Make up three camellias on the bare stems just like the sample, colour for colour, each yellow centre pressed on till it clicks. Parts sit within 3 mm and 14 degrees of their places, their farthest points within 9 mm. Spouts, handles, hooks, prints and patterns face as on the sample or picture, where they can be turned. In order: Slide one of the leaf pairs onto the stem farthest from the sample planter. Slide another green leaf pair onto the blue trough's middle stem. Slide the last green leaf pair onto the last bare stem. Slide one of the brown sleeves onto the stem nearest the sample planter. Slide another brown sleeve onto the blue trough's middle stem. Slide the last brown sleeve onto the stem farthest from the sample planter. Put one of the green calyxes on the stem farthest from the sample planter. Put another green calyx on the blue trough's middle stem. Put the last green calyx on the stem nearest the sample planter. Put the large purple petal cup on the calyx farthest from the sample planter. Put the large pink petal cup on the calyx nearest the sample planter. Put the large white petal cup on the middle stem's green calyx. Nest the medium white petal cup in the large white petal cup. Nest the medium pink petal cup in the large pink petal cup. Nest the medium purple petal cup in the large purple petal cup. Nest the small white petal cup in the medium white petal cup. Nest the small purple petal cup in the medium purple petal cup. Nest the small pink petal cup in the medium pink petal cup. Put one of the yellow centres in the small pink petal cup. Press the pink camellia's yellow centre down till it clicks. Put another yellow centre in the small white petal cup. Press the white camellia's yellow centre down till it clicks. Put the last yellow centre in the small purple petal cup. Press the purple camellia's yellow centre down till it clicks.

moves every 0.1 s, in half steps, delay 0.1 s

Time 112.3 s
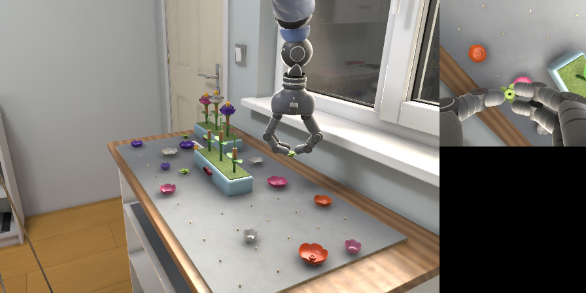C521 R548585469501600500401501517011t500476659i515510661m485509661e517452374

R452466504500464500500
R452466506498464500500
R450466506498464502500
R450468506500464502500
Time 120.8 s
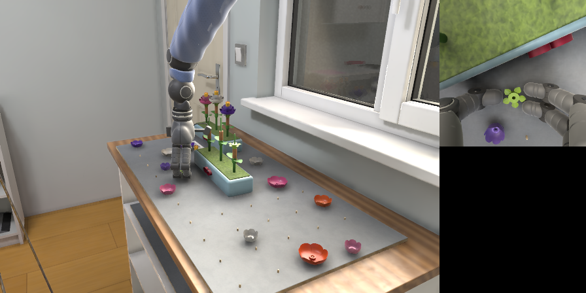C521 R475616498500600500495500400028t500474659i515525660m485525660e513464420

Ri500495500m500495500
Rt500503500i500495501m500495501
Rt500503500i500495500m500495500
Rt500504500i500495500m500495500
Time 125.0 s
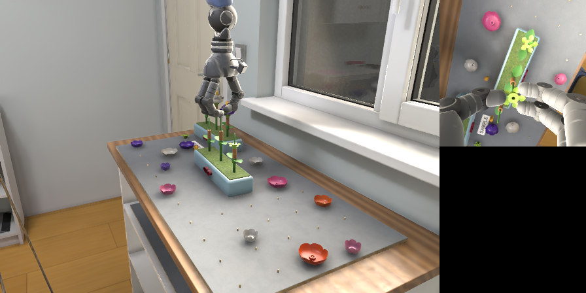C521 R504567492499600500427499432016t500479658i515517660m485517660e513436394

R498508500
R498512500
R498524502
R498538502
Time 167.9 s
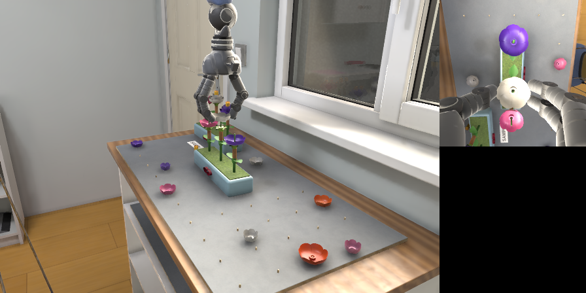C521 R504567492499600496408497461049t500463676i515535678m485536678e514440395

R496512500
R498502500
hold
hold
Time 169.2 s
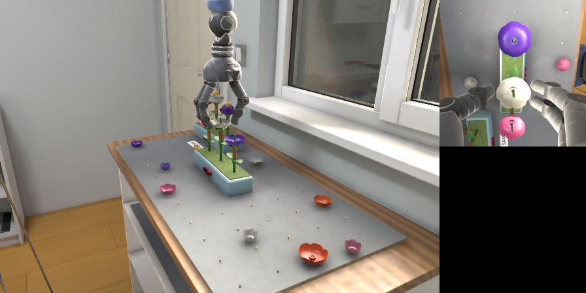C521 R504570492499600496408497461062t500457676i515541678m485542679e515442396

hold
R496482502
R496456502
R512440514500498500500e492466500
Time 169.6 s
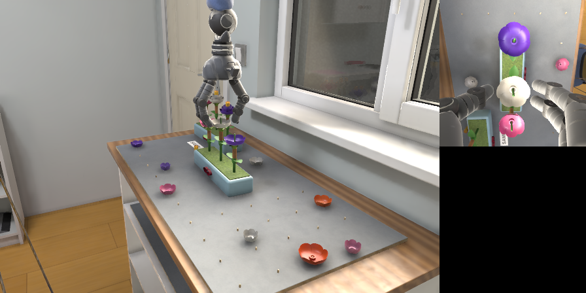C521 R504568492499600496408497461064t500456676i515542678m485543679e515442395

R540444534502494500500e490468520
R564464554502488498500
R576500564500486498500
R578532566500488500500
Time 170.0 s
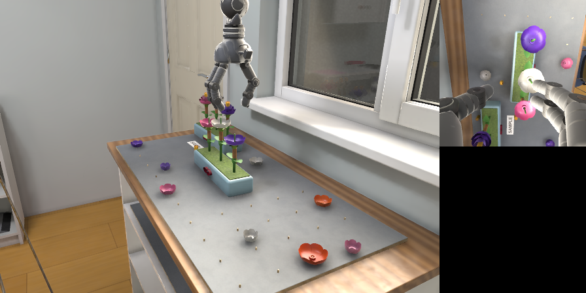C521 R514559500499600498410498456064t500456676i515543678m485543679e513435399

R570558560502488498500
R558574548504488498500e500548558
R544590536504486498500e502560550
R530598528504486496500e504570542
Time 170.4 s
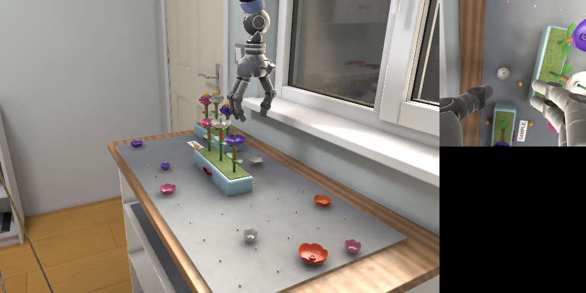C521 R530575513498600498416497447064t500456676i515543678m485543679e512445415

R520610518504488496500e504576536
R510602512504488496500
R502586504502490498500
R498556502502494498500
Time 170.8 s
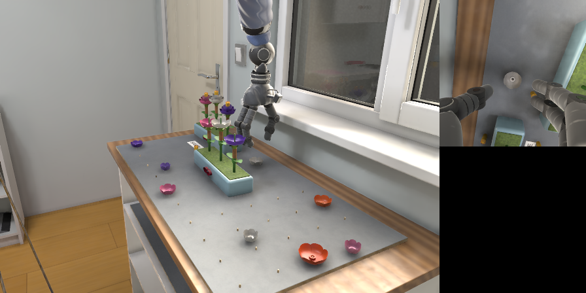C521 R533594516499600499420499440064t500456676i515543678m485543679e512456421

R498524500
hold
hold
hold
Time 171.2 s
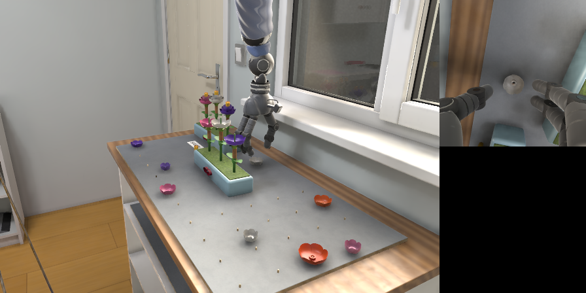C521 R534599516500600500421500439064t500456676i515543678m485543679e513461421

R496522502t500501500i500499499m500499499
R494544502t500512498i500491498m500490498
R494550502t500503501i500496500m500496500
R498538502t500511498i500491499m500491499
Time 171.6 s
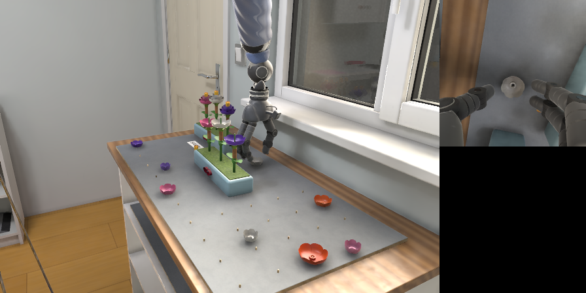C521 R533606516500600500421500438055t500461676i515539677m485539677e513464423

R496522500t500497501i500501501m500501501
hold
hold
Rm500502500
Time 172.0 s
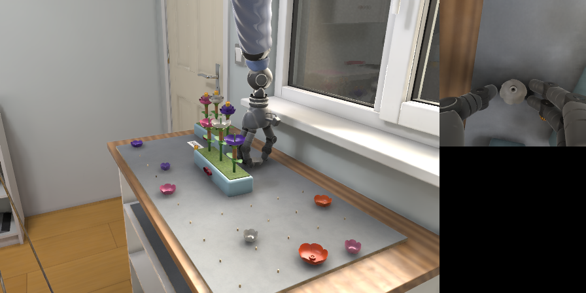C521 R533610516500600500421500439055t500460676i515538678m485537678e513468424

R498498500t500504500i500496500m500495500
Ri500495500
Rt500505500
Rt500505500i500495500m500495500
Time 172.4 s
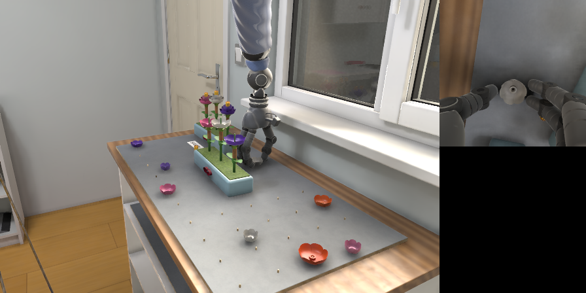C521 R533610516500600500421500439048t500463676i515534678m485534678e513468424

Rt500505500i500495500m500495500
Rt500505500i500495500m500495500
Rt500505500i500495500m500495500
Rt500499500i500499500m500500499
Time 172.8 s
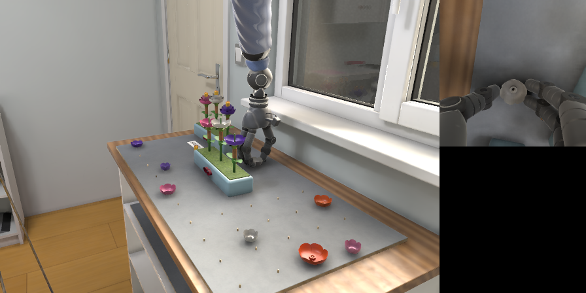C521 R533610516500600500421500439040t500468677i515530678m485530678e513468424

Rt500503499i500498499m500497499
Rt500505499i500497499m500496499
R498494500
R498482500
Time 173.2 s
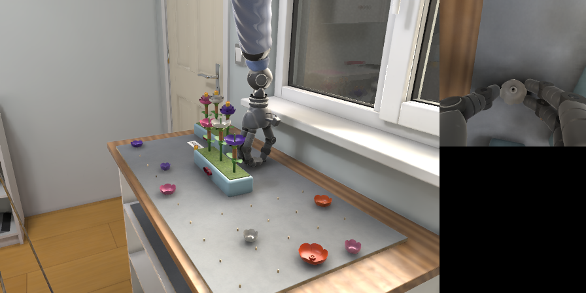C521 R533610516500600500421500439038t500468677i515529678m485529678e513468424

R498464500i500497499m500496499
R496436500500498500500e500460492
R492414496500496500500e500446486
R484400492500494500500e500440478
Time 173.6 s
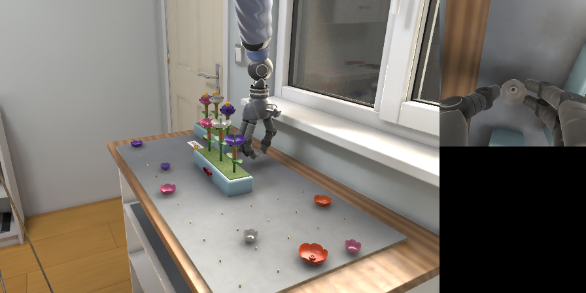C521 R533598515500600500422500437038t500469677i515529678m485529678e513459420

R478398486500494500500e498436476
R472398480498494500500
R464400474498494500500
R456406468
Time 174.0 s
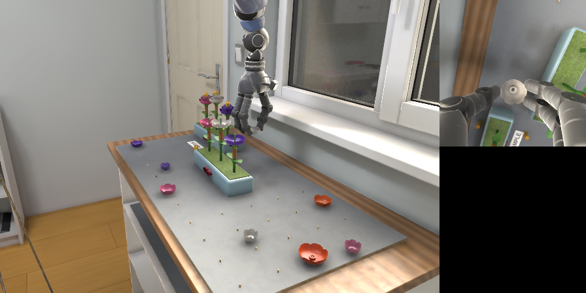C521 R527577511501600501425501434038t500469677i515529678m485529678e513444412

R448412460498496502500
R440422456498494502500
R434434452498494502500e496458448
R428450448500494502500e496466446
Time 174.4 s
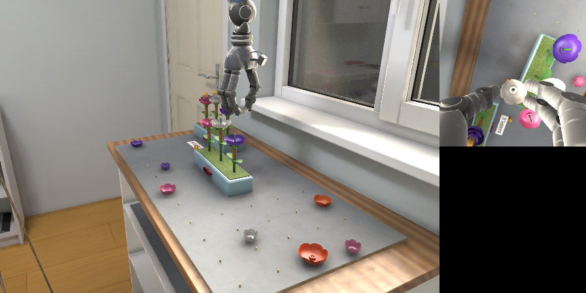C521 R517562503501600501427501432038t500469677i515529678m485529678e512436403

R428470446498494502500e498478450
R444500458498496502500
R466520478
R484522492
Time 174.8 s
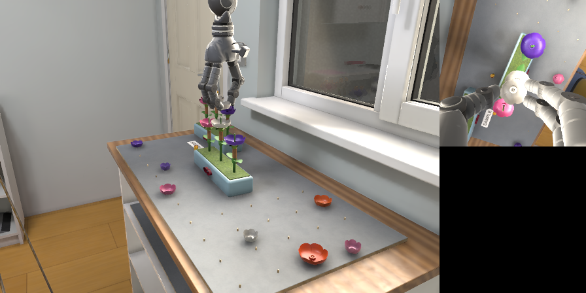C521 R505558493501600501429501429038t500469677i515529678m485529678e512430393

hold
R496498500
hold
hold
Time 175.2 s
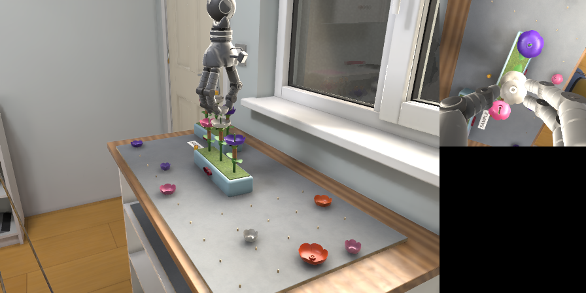C521 R504560492500600500429500429038t500469677i515529678m485529678e512432393

hold
R498504502498500498500
R498508504496500498500
hold
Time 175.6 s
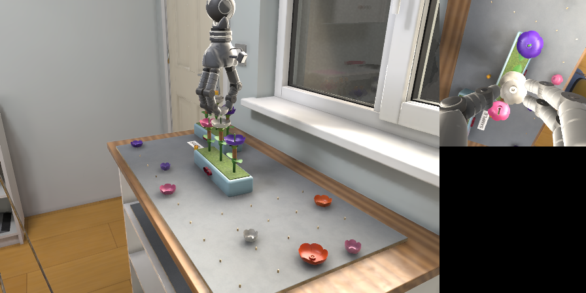C521 R504561492501600499429500429038t500469677i515529678m485529678e512432393

Rt500505498
hold
hold
R496502500500502500500
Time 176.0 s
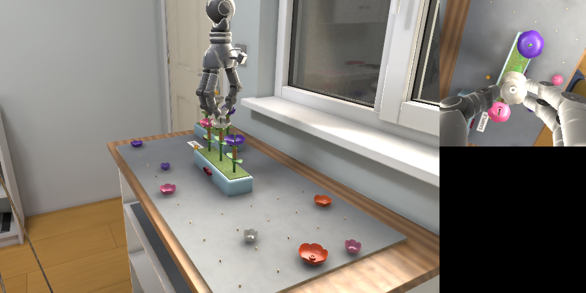C521 R504561492501600499429499429037t500469676i515529678m485529678e512432395

R496506500500504500500
R496510502
R498510502
R498514500
